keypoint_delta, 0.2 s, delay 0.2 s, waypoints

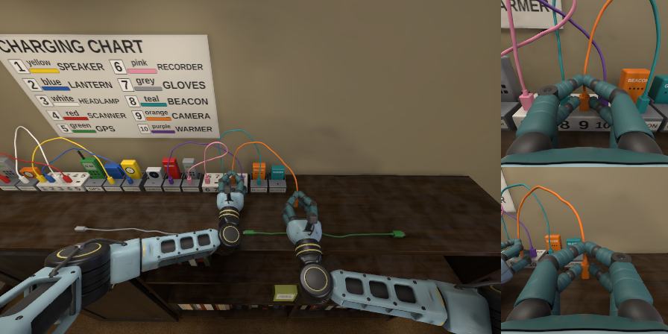R 135 464 360, 0 0 100, 100 1 0, 0, tips 19 -4 131, 19 5 132, -19 12 131, -19 -10 130. L -63 501 484, 0 -5 100, 100 0 0, 0, tips 19 3 131, 19 -6 132, -19 -13 131, -19 13 131. Base. Head 0 43. Camera 573, 0 68 73, 100 0 0

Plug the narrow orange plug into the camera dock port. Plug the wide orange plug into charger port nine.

R500500503496502499505502499t500528481i500459465m500460471r500539471 L499503500505502501496502501t500511500i500492498m500499500r500501500 B500500500 E500500
